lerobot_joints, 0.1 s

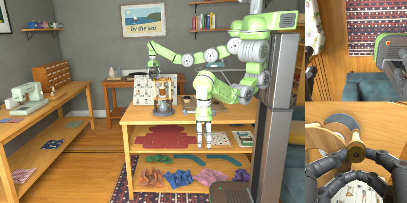R joints 17 68 -2 50 113 156 80, 660 -382 309, 1 1 -100, 96 28 1, 20, tips 18 -17 146, 18 18 146, -18 5 140, -18 -5 140. L joints 48 -25 86 57 74 -164 116, 325 475 219, 1 0 -100, 0 -100 0, 126, tips 18 74 147, 18 -74 147, -18 -74 147, -18 74 147. Torso joints 747. Base. Camera 393 1386 685, 15 -94 -31, -99 -14 -5
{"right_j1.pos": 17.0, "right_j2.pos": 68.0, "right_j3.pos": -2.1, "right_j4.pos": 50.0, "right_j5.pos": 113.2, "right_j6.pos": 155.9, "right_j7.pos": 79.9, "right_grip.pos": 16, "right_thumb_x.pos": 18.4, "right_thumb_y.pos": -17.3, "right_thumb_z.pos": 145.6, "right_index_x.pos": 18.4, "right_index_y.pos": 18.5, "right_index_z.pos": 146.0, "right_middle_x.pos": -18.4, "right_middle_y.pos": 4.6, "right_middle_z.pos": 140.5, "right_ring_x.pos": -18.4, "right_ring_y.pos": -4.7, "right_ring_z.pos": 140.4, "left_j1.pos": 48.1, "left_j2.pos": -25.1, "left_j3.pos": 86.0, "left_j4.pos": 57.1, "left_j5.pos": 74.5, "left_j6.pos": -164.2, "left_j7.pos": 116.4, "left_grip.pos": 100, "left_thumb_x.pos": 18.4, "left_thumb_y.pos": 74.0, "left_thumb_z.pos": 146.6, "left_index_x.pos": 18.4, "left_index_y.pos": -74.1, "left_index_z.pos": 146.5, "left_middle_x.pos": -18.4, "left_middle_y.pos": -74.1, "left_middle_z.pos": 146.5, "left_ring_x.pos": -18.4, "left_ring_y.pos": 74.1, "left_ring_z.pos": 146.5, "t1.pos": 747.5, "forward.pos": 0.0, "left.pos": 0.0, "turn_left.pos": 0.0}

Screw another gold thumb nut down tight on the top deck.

{"right_j1.pos": 17.1, "right_j2.pos": 66.5, "right_j3.pos": -1.7, "right_j4.pos": 52.5, "right_j5.pos": 108.8, "right_j6.pos": 160.8, "right_j7.pos": 91.7, "right_grip.pos": 4, "right_thumb_x.pos": 18.0, "right_thumb_y.pos": 16.8, "right_thumb_z.pos": 124.9, "right_index_x.pos": 18.4, "right_index_y.pos": -28.7, "right_index_z.pos": 114.1, "right_middle_x.pos": -18.4, "right_middle_y.pos": -26.2, "right_middle_z.pos": 118.3, "right_ring_x.pos": -18.4, "right_ring_y.pos": 25.7, "right_ring_z.pos": 119.1, "left_j1.pos": 48.1, "left_j2.pos": -24.9, "left_j3.pos": 85.8, "left_j4.pos": 57.1, "left_j5.pos": 74.4, "left_j6.pos": -164.2, "left_j7.pos": 116.4, "left_grip.pos": 100, "left_thumb_x.pos": 18.4, "left_thumb_y.pos": 74.0, "left_thumb_z.pos": 146.6, "left_index_x.pos": 18.4, "left_index_y.pos": -74.1, "left_index_z.pos": 146.5, "left_middle_x.pos": -18.4, "left_middle_y.pos": -74.1, "left_middle_z.pos": 146.5, "left_ring_x.pos": -18.4, "left_ring_y.pos": 74.1, "left_ring_z.pos": 146.5, "t1.pos": 747.6, "forward.pos": 0.0, "left.pos": 0.0, "turn_left.pos": 0.0}
